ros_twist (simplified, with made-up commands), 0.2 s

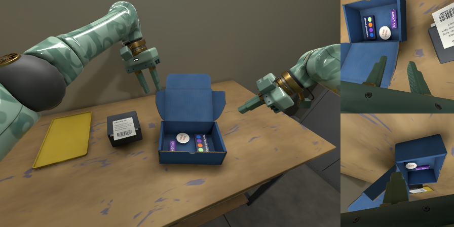R 577 -247 163, 19 56 -81, -98 13 -14, 0. L 642 63 205, -19 -31 -93, 29 89 -35, 40. Base. Head 0 40. Camera 209 0 454, 76 0 -64, 0 -100 0

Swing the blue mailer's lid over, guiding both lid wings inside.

right_twist: {linear: {x: -0.002, y: -0.002, z: -0.004}, angular: {x: 0.00, y: 0.00, z: 0.00}}
right_gripper: {position: 0.000}
left_twist: {linear: {x: -0.007, y: -0.008, z: -0.026}, angular: {x: 0.00, y: 0.00, z: 0.00}}
left_gripper: {position: 0.040}
cmd_vel: {linear: {x: 0.000, y: 0.000}, angular: {z: 0.00}}
head: {pan: 0.00, tilt: 0.00}
